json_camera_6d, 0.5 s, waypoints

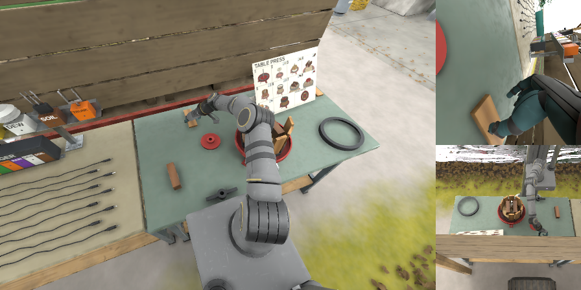R -138 -134 939, -19 9 98, -94 28 -20, 35, tips 13 6 105, 12 72 105, 5 37 62. Base. Camera 748, 0 -57 -82
{"arm": {"position": [-0.138, -0.134, 0.939], "rotation": [0.294, 0.955, -0.028, -0.938, 0.283, -0.203], "gripper": 0.035, "thumb": [0.013, 0.006, 0.105], "index": [0.012, 0.072, 0.105], "middle": [0.005, 0.037, 0.062]}, "base": [0.000, 0.000, 0.000]}

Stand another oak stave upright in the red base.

{"arm": {"position": [-0.136, -0.110, 0.973], "rotation": [0.299, 0.954, -0.030, -0.938, 0.287, -0.196], "gripper": 0.039, "thumb": [0.013, 0.004, 0.105], "index": [0.012, 0.074, 0.105], "middle": [0.005, 0.037, 0.062]}, "base": [0.000, 0.000, 0.000]}
